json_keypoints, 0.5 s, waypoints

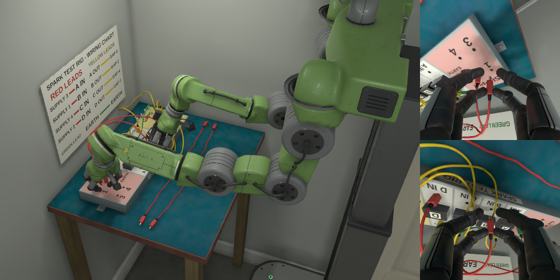R 592 -13 98, 41 17 -90, -39 92 0, 18, tips 18 -17 147, 18 17 147, -18 12 144, -18 -11 144. L 667 205 97, 33 -23 -91, 55 83 -1, 19, tips 18 17 146, 18 -17 146, -18 -11 145, -18 11 145. Base. Camera 20 1010 1092, 26 -72 -64, -93 -36 2
{"right": {"points": [542.5, -34.3, 205.1, 598.9, -31.0, 97.5, 584.2, 4.2, 97.6], "thumb": [18.4, -17.2, 146.6], "index": [18.4, 17.1, 146.5], "middle": [-18.4, 12.2, 144.3], "ring": [-18.4, -10.6, 143.7]}, "left": {"points": [627.2, 232.2, 206.5, 677.9, 220.6, 96.6, 656.6, 188.5, 96.9], "thumb": [18.5, 17.2, 146.5], "index": [18.4, -17.3, 146.5], "middle": [-18.4, -11.4, 145.0], "ring": [-18.4, 11.4, 144.9]}, "base": [0.0, 0.0, 0.000]}

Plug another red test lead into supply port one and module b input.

{"right": {"points": [543.8, -26.8, 185.3, 603.8, -24.9, 79.6, 590.6, 11.1, 79.7], "thumb": [18.4, -17.3, 146.6], "index": [18.4, 17.4, 146.6], "middle": [-18.4, -2.4, 137.7], "ring": [-18.4, 3.7, 137.2]}, "left": {"points": [632.1, 231.5, 187.1, 685.6, 220.8, 78.5, 665.0, 187.9, 78.5], "thumb": [18.5, 17.3, 146.5], "index": [18.4, -17.0, 146.4], "middle": [-18.4, 3.3, 138.3], "ring": [-18.4, -3.3, 138.2]}}
